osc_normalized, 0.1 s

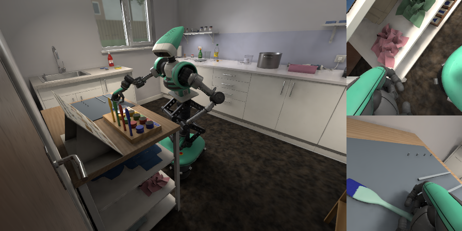R 566 -45 857, 11 20 -97, 89 -46 1, 12, tips 17 28 106, 18 66 107, 6 43 75, -10 40 66, -22 39 60. L 172 334 515, -43 0 -90, -90 0 43, 12, tips 17 -28 107, 18 -67 108, 6 -43 74, -10 -40 66, -22 -39 59. Base. Camera 669 1226 1347, -38 -80 -46, -90 44 -3

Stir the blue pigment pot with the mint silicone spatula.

[-0.002, 0.002, -0.009, 0.000, 0.000, 0.000, 0.76, 0.000, 0.000, 0.000, 0.000, 0.000, 0.000, 0.000, 0.000, 0.000, 0.000, 0.000, 0.000, 0.000, 0.000, 0.000, 0.000, 0.000, 0.000, 0.000, 0.000, 0.000, 0.75, 0.000, 0.000, 0.000, 0.000, 0.000, 0.000, 0.000, 0.000, 0.000, 0.000, 0.000, 0.000, 0.000, 0.000, 0.000, 0.000, 0.000, 0.000]
